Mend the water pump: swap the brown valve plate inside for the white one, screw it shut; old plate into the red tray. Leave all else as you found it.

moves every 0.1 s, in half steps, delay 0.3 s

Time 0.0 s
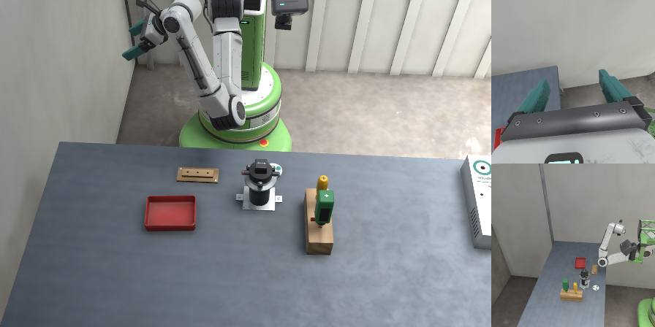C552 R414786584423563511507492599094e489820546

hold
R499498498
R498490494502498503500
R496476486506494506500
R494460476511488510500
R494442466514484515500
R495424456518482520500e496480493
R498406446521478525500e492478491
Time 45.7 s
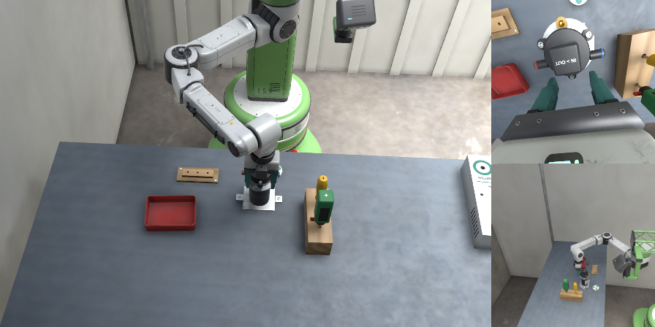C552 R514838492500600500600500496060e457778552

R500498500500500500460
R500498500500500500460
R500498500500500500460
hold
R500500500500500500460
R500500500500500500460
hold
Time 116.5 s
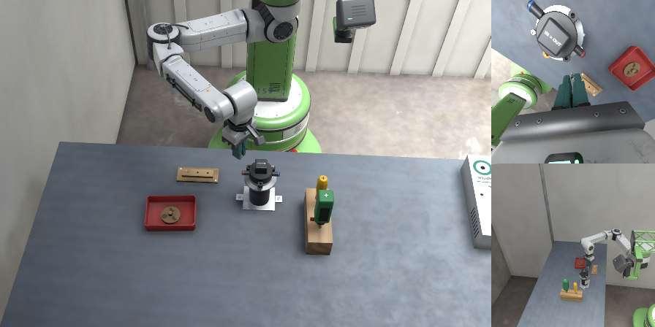C552 R499829513500600500437500422008e442776574

R502514499
hold
R500500500
hold
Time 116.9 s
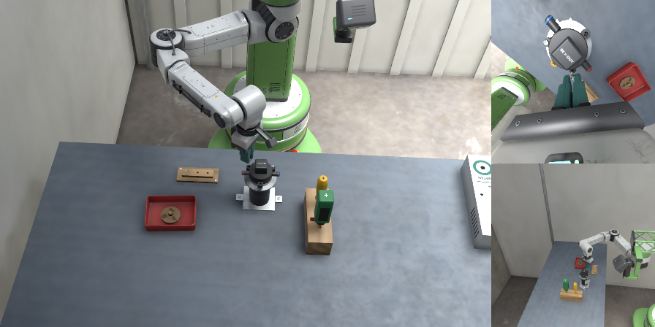C552 R504831511500600500447500415008e445777569

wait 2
R500502500
R500506500
R500508500
R498510501
R498510501
R500510500
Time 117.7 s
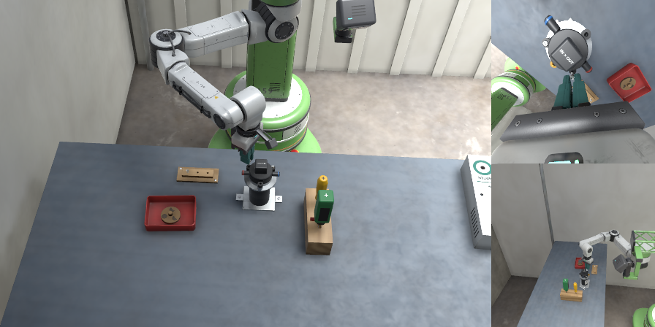C552 R504832511500600500447500415008e445778569

R500510500
R500510500
R500508500
R500508500
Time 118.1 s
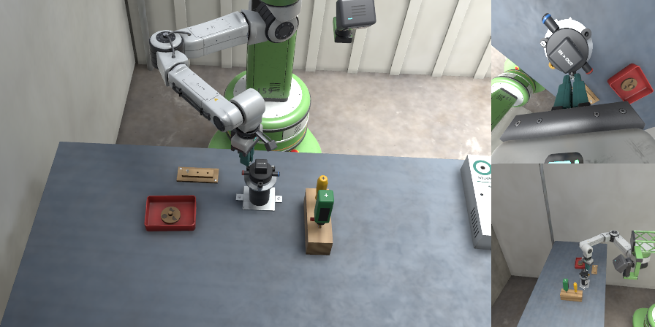C552 R504834511500600500447500415008e445779569

R500508500
R500510500
R500508500
hold
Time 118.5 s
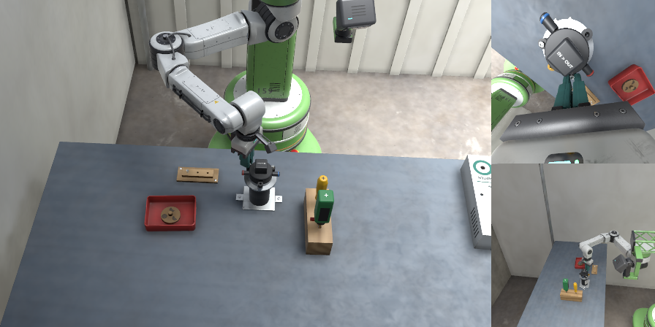C552 R504836511500600500447500415008e445780569

hold
R499500498500500500513
hold
hold
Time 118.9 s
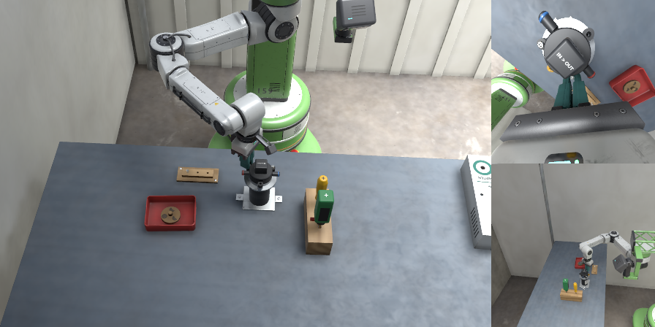C552 R504838511500600500447500415008e445781569

hold
hold
hold
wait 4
R500496500
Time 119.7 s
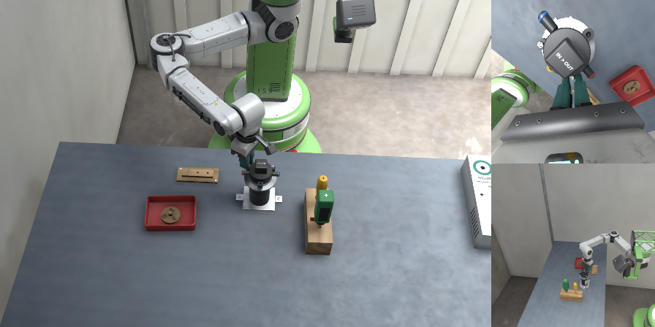C552 R504838511500600500447500415016e445781569

R498480501498498501500
R494466502498496504500
R474470508493488507500
R449486514489480509500e477492546
R427508519488472510500
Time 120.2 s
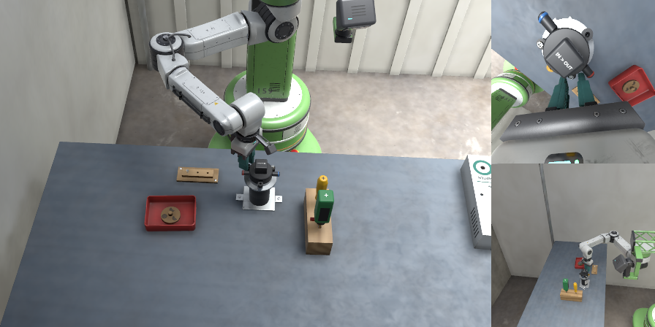C552 R503836511500600500447500415021e445780569

R414524523488468510500
R409538526489464509500
R408546527492462505500
R410552528497460502500
